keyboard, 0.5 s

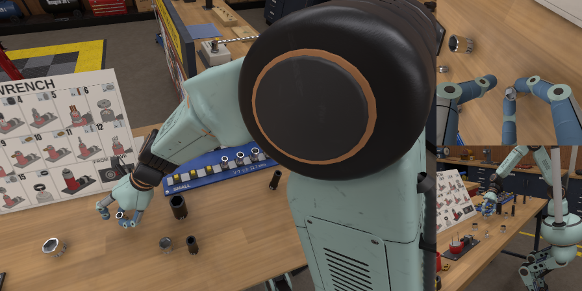R -260 529 219, -58 79 -20, 74 61 27, 25, tips 0 -27 147, 15 8 145, -16 9 146. Base. Camera 565, 0 75 66, 100 0 0

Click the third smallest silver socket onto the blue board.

> d1 f1 w2 k2 j5 x3
